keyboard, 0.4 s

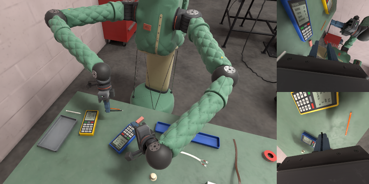R -157 672 520, 6 94 -34, 2 34 94, 4. L -16 628 384, -41 46 79, -18 -89 43, 28. Camera 761, 0 72 69, 100 0 0

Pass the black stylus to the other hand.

R> d64 r18 s68 k10 q17 j1 x3 L> a5 f5 w8
